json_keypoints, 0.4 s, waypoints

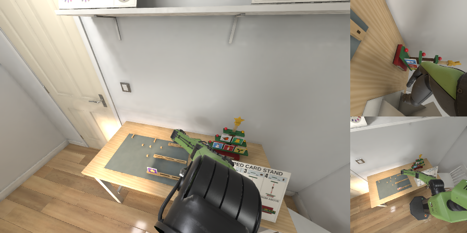R 172 -585 132, -74 30 -60, -38 -92 2, 11, tips 15 28 124, 15 64 125, 6 44 75, -10 41 66. Base. Head -60 39. Camera 93 -75 851, 39 -68 -63, -87 -50 0
{"arm": {"points": [260.9, -620.7, 204.5, 177.6, -571.1, 132.2, 165.8, -599.5, 132.7], "thumb": [14.6, 28.3, 124.2], "index": [15.4, 64.2, 125.3], "middle": [6.2, 43.9, 74.6], "ring": [-9.9, 40.5, 65.6]}, "base": [0.0, 0.0, 0.000], "head": [-1.053, 0.677]}

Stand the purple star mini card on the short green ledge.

{"arm": {"points": [262.9, -610.8, 202.7, 181.4, -555.8, 132.2, 167.9, -583.9, 132.8], "thumb": [14.8, 28.2, 124.2], "index": [14.4, 65.2, 125.3], "middle": [6.1, 43.3, 74.2], "ring": [-10.0, 41.3, 64.9]}, "base": [-0.1, 0.0, 0.000], "head": [-1.051, 0.677]}
